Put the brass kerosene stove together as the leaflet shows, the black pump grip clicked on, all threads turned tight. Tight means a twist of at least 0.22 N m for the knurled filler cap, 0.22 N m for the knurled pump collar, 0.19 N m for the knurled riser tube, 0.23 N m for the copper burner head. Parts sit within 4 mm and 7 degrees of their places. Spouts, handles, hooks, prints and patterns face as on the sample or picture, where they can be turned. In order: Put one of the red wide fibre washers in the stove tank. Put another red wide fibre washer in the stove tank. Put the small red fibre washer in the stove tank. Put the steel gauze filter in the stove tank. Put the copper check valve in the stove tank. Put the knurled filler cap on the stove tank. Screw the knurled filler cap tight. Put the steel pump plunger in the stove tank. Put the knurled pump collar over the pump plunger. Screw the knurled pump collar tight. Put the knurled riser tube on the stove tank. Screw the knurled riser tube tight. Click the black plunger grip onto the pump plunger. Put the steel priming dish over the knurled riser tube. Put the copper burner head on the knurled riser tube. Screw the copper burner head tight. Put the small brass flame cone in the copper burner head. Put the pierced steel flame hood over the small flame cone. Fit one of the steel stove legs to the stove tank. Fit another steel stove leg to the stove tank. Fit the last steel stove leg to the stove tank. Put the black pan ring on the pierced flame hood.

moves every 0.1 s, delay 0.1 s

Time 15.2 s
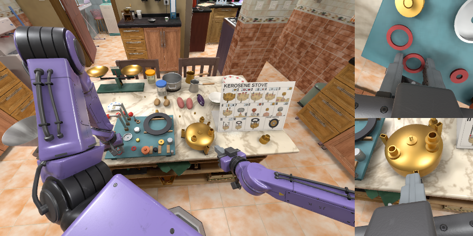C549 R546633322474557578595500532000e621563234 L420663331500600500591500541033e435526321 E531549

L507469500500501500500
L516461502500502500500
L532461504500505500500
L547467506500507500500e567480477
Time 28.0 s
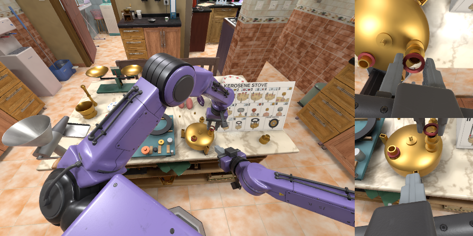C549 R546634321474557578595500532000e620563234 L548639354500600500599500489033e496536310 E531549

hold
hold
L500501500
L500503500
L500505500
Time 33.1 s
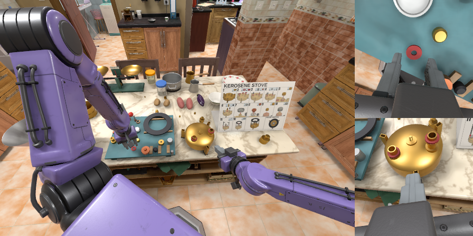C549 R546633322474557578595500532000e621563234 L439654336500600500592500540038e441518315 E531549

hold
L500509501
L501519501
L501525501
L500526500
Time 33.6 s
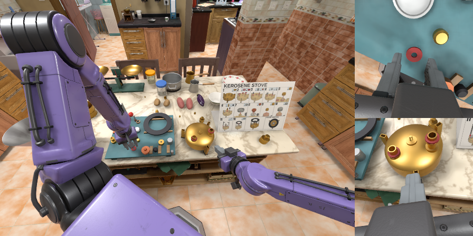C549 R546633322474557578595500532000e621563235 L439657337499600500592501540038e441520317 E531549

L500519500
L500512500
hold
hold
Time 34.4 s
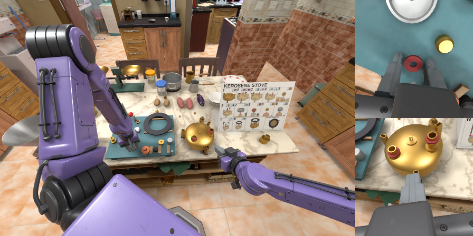C549 R546633321474557578595500532000e621563234 L439663337500600500592500540028e441526322 E531549

hold
hold
L500500500500500500495
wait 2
L500491499
L501482500
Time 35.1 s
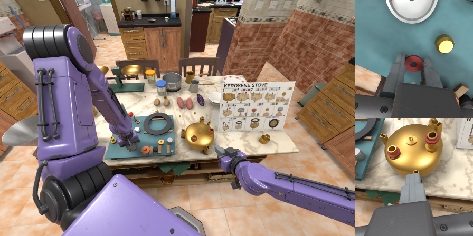C549 R546633322474557578595500532000e621563234 L439663337500600500592500540027e440526322 E531549

L507468501
L517461503500502501500
L533460507500505501500
L549466510500508501500
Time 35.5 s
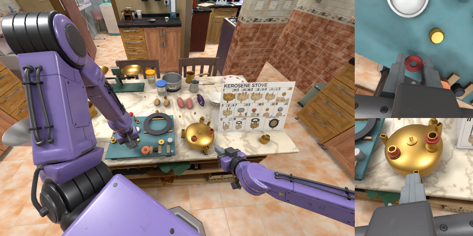C549 R546633322474557578595500532000e621563234 L442655337500600500592500540027e442520317 E531549

L563476513499510500500e536487485
L571484515499511500500
L575490516499512499500
L577492517500512499500
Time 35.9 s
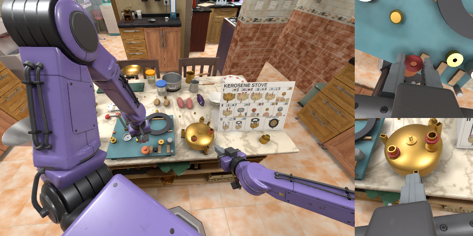C549 R546633322474557578595500532000e620563234 L459647341499600500595501530027e452514311 E531549

L579492517500513499500
L580493517500513499500
L580492517500513499500
L580493516500512499500
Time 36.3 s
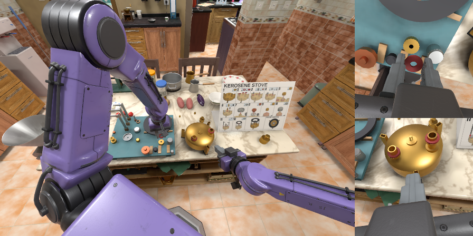C549 R546633322474557578595500532000e621563234 L482644346499600500598501518027e465515310 E531549

L579493516500512499500
L579493517500512499500
L579493517500512499500
L578494517500512499500
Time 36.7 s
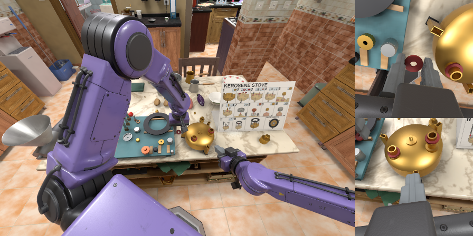C549 R546633322474557578595500532000e621563234 L505642351499600500600501505027e476519310 E531549

L573497515500512499500
L566500513500511499500
L551506510500508499500
L536510507501506499500
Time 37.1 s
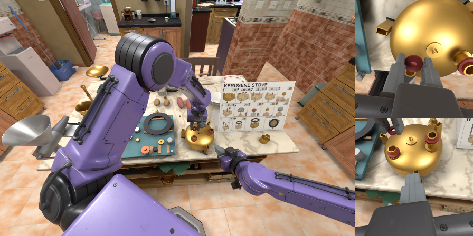C549 R546633321474557578595500532000e620563234 L527641356499600500600501493027e486527311 E531549

L520510504
hold
L503503501
L501500501500500500500
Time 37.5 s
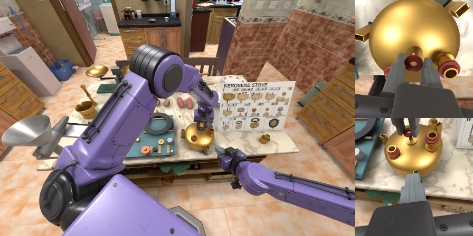C549 R546633321474557578595500532000e620563234 L534644357500600500599500490027e490532312 E531549

hold
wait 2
L499501500
L499502500
L499504500
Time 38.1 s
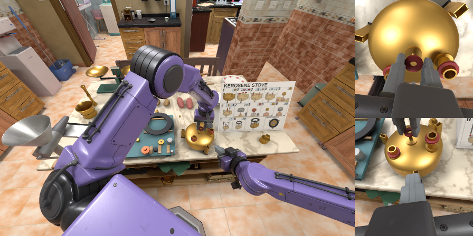C549 R546633321474557578595500532000e621563234 L534644357500600500599500490027e491533313 E531549

L499506500
L500507500
L500507500
L500507500
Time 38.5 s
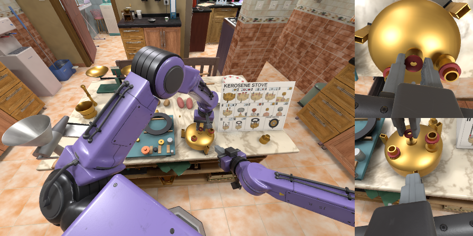C549 R546633321474557578595500532000e621563234 L534645357500600500599500490027e491533313 E531549

L500507500
L500507500
L500507499
L500507499
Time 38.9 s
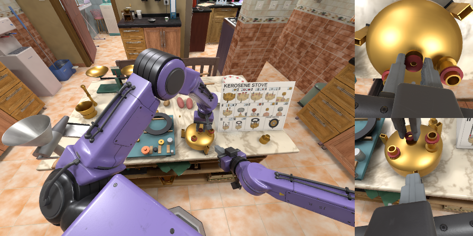C549 R546633322474557578595500532000e621563234 L534648357500600500599500490027e491535314 E531549

L500507499
L500507500
hold
hold
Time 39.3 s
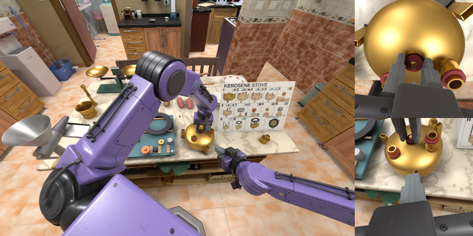C549 R546633322474557578595500532000e621563234 L534650357500600500599500490027e492536314 E531549

hold
hold
L500500500500500500510
L500500500500500500508
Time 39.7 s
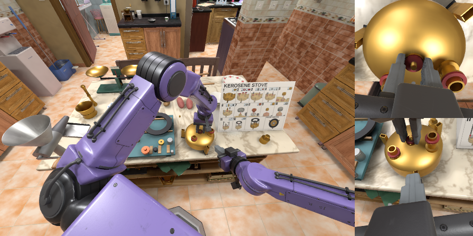C549 R546633322474557578595500532000e621563234 L534650357500600500599500490027e492537314 E531549

hold
hold
L500498500
L500491500
L498483498500501500500
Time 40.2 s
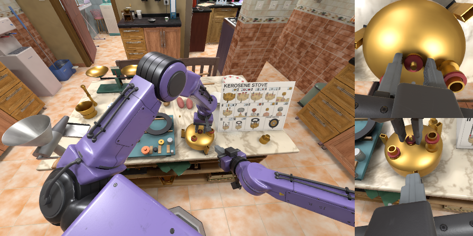C549 R546633321474557578595500532000e621563234 L534650357500600500599500489035e492537314 E531549

L491478493500507500500
L481477486500514500497
L469483478500523500500
L461490472500529500497
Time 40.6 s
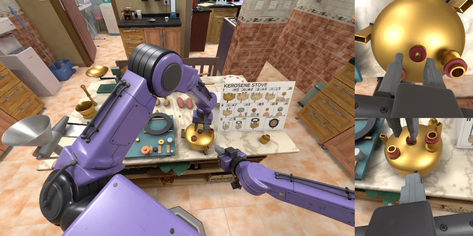C549 R546633322474557578595500532000e620563234 L531644355500600500598500482032e490532313 E531549

L455497468500533500500
L453501466499535500500e465476499
L451503465499536501500e464479500
L451504465499537501497
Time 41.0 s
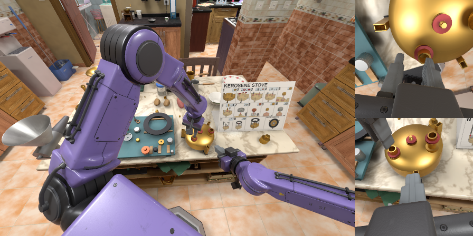C549 R546633322474557578595500532000e621563234 L520643348501600501589500455031e481523311 E531549

L451505465500537501500
L452506466500536500500
L456508468500533500500
L461510471500529500500
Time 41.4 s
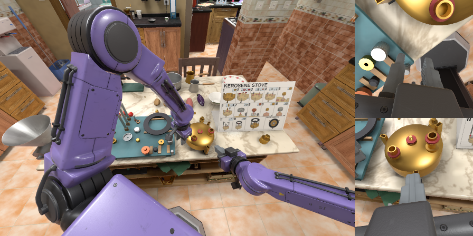C549 R546633322474557578595500532000e621563234 L504645336500600500563500422028e471518311 E531549

L470513478500523501500
L480514485500516501500
L488511491
hold
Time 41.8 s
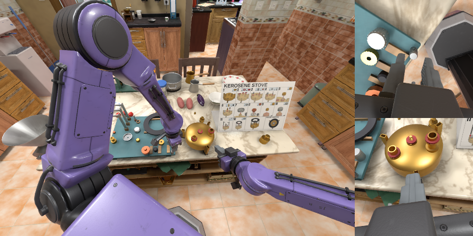C549 R546633322474557578595500532000e621563234 L495648330500600501544500410028e467516311 E531549

L498503498
hold
hold
hold
L500510501500500500496
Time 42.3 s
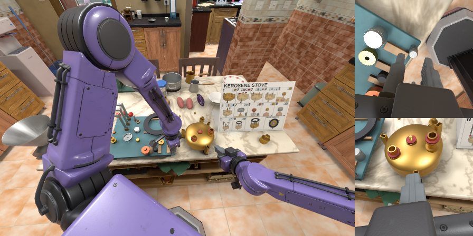C549 R546633322474557578595500532000e621563234 L494650329500600500541500409028e468517311 E531549

L500519501
L499526501
L500525501
L500519500
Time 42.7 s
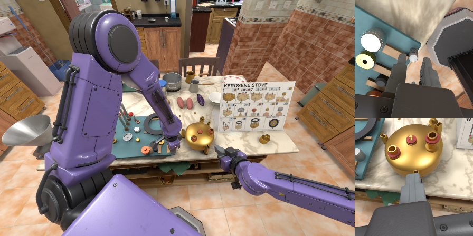C549 R546633322474557578595500532000e621563234 L494654329500600500541500409024e471520313 E531549

L500512500
hold
hold
hold
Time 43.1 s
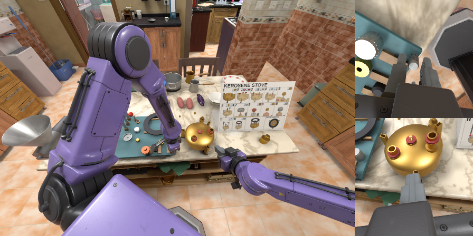C549 R546633321474557578595500532000e620563234 L494659329500600500541500409024e474523315 E531549

L500500500500500500487
hold
hold
hold
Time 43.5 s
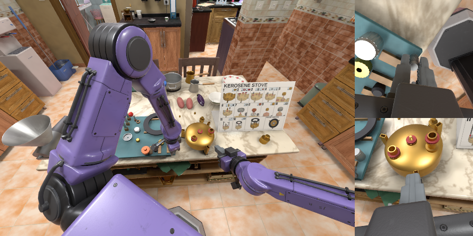C549 R546633322474557578595500532000e621563234 L494659329500600500541500409015e474523315 E531549

L500500500500500500495
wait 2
L500491500
L501482500
L509472505
L519466510
L533465518
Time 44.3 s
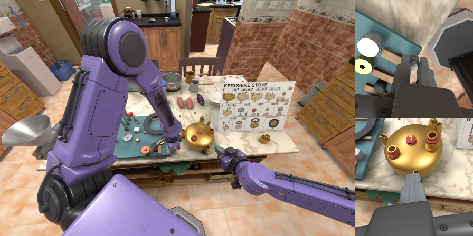C549 R546633321474557578595500532000e620563234 L494655329500600500541501409015e472521313 E531549

L544466524
L552469529
L556471531
L554476529
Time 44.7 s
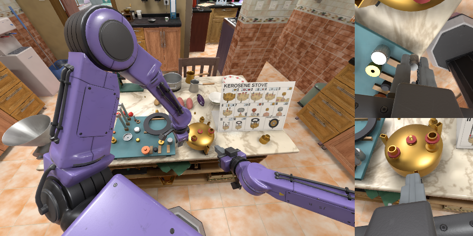C549 R546633322474557578595500532000e621563234 L505645336499600500541501409015e469518312 E531549

L550482526
L539491520
L528500515500500499500
L516504509
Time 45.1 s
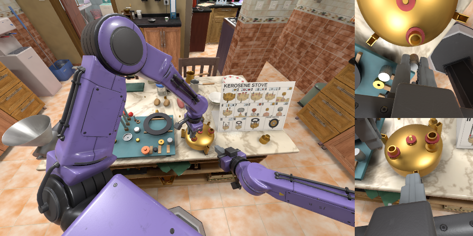C549 R546633322474557578595500532000e620563234 L520639344499600500541500409015e473521314 E531549

hold
hold
hold
hold
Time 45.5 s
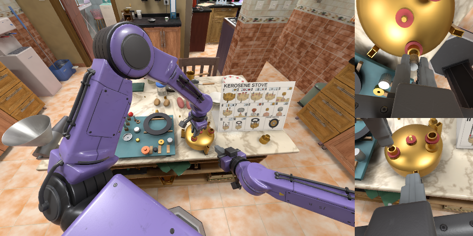C549 R546633321474557578595500532000e621563234 L524640346500600500541500409015e475524315 E531549

L500501500
L500503500
L500505500e499505505
L500507500e500505505
L500508500
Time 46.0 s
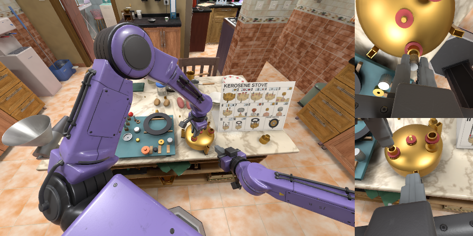C549 R546633322474557578595500532000e621563234 L524640346500600500541500409015e475524316 E531549

L500508500
L500508500
L500508500
L500508500
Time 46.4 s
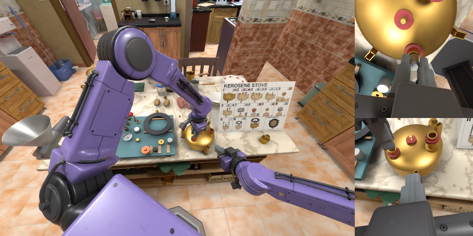C549 R546633321474557578595500532000e621563234 L524643346500600500541500409015e475526317 E531549

L500508500
L500508500
L500508500
L500507500
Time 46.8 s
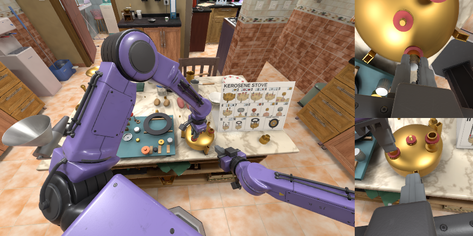C549 R546633321474557578595500532000e621563234 L524645346500600500541500409015e477527318 E531549

hold
hold
hold
hold
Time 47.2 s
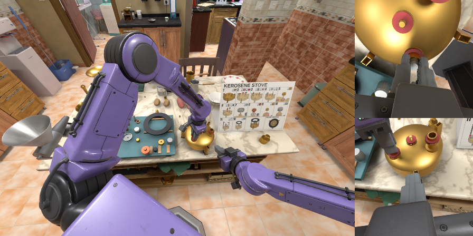C549 R546633321474557578595500532000e621563234 L524647346500600500541500409015e477528318 E531549

L499500500500500500510
L499500500500500500508
hold
L500500500
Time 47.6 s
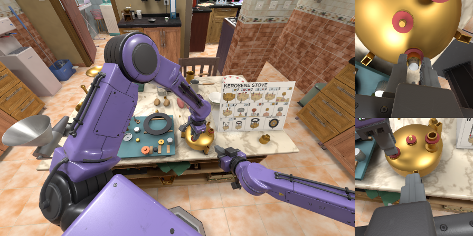C549 R546633322474557578595500532000e621563234 L524647346500600500541500409023e477528318 E531549

L500495500
L500487500
L493479499
L479476499500500499500
L461480498501501498500
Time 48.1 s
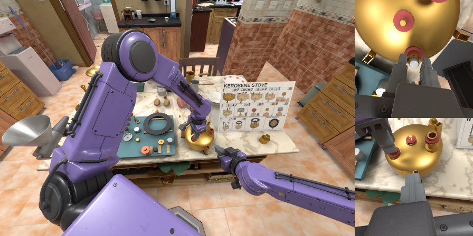C549 R546633321474557578595500532000e620563234 L524644346500600500541500409023e476526317 E531549

L445487498501500496500
L434494497502500496500
L428498497502500495500
L426501496502500495500
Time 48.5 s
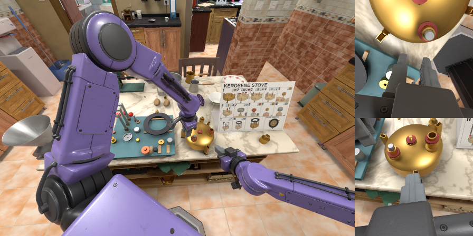C549 R546633322474557578595500532000e621563234 L511639346503600502541500409023e464520315 E531549

L425502496502500495500
L424503495502500496500
L424503495502500496500
L424503495502500496500
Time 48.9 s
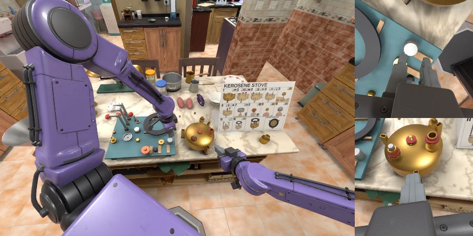C549 R546633321474557578595500532000e621563234 L488640345509600504541500409023e447515313 E531549

L424502496502500496500
L425503496502500496503
L426503497501500496500e459499476
L426504500502500496500e483494480
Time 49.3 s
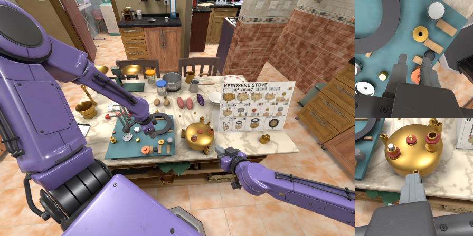C549 R546633321474557578595500532000e621563234 L466640344514599506541500409025e428515307 E531549

L425503504502500496500e499492486
L425502511503500496500e501495492
L424501516503500496500e495501498
L425501521503500496500e488508503
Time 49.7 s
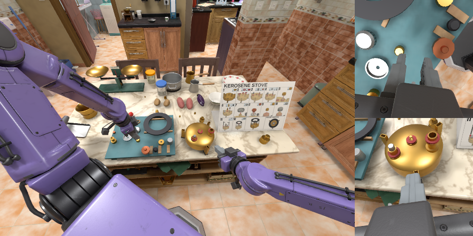C549 R546633322474557578595500532000e620563234 L444641344519598507541499409026e423514301 E531549

L426502525503500496500e482513506
L429503529503500496500e481519512
L432505532503501496500e484523518
L438510532503501496500e487528525
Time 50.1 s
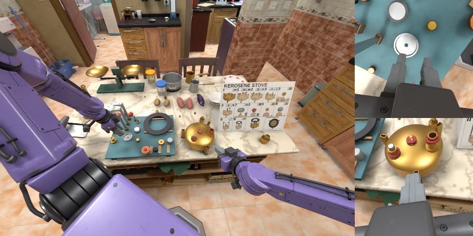C549 R546633321474557578595500532000e621563234 L423642351524597510541499409026e418517303 E531549

L447519531e489533530
L460525525502500498500e492534530
L475528518e494530525
L488523510e496522517
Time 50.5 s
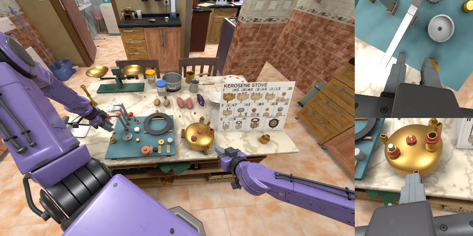C549 R546633321474557578595500532000e621563234 L405646360528595511540499408026e415526310 E531549

L496515505e497513509
Le499506504
hold
hold
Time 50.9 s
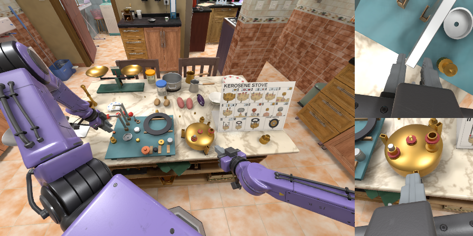C549 R546633321474557578595500532000e621563234 L402652363528595512540500408026e413532315 E531549

hold
L503509501500500499500
L506518502
L508524503
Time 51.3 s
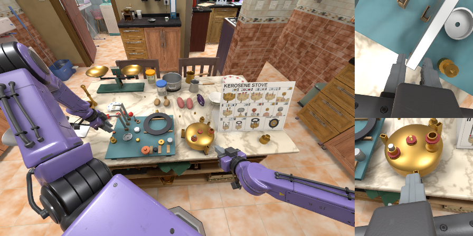C549 R546633322474557578595500532000e621563234 L403653363528595512540500408026e413532315 E531549

L507525503
L505518503
L503511502
L502505501
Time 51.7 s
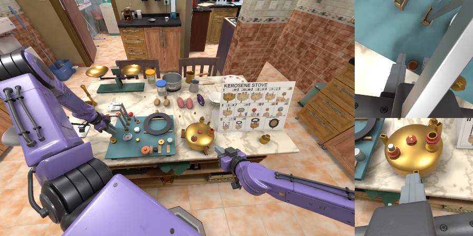C549 R546633321474557578595500532000e621563234 L405660364529595512540499408026e411537317 E531549

hold
hold
L500500500500500500486
hold
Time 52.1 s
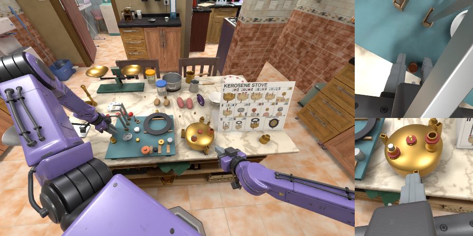C549 R546633322474557578595500532000e621563234 L405661364529595512540500408026e411538317 E531549

hold
L500500499500500500495
hold
hold
L500500500
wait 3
Le496500497
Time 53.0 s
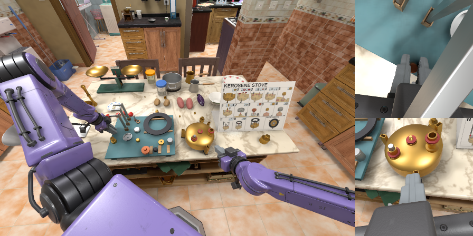C549 R546633321474557578595500532000e621563234 L405661364529595512540500408014e411538317 E531549

Le492500494
L499495499
L496487498
L493476496e507482493
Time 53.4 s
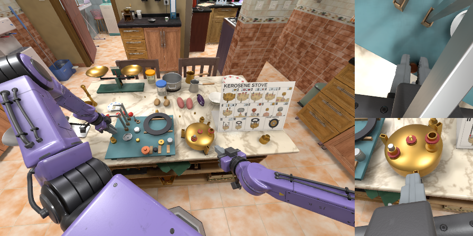C549 R546633321474557578595500532000e621563234 L405661364529595512540500408014e409538316 E531549

L490464495e517474493
L493455492e524467492
L501449489
L516452483500500500500
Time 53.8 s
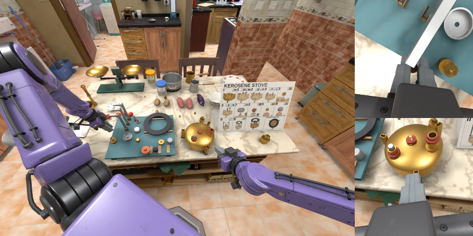C549 R546633321474557578595500532000e621563234 L402650362529595512540500408014e413532314 E531549

L535461478
L551474474
L563484473
L570491474e531474484
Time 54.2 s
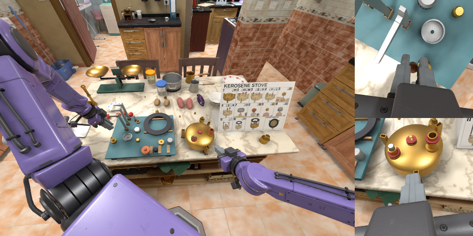C549 R546633322474557578595500532000e621563234 L412639357528595513541500409014e421520308 E531549

L574495476
L575497479
L576497483
L576497487
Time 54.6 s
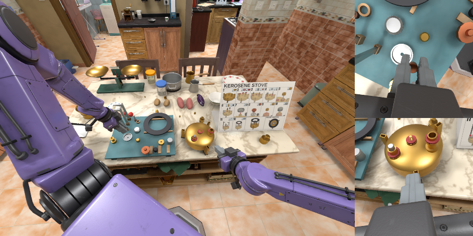C549 R546633322474557578595500532000e621563234 L433637350528595513541500409014e430512304 E531549

L577496491
L578497495e536493500
L578497499
L578497502
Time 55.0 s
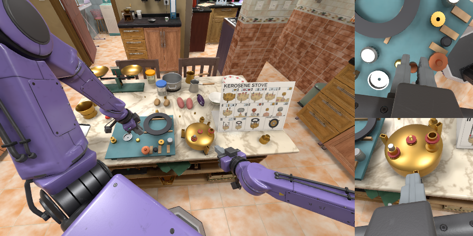C549 R546633322474557578595500532000e621563234 L456636347528595513541500409014e439509302 E531549

L578497505
L578496507
L579496508
L579496508e556506496
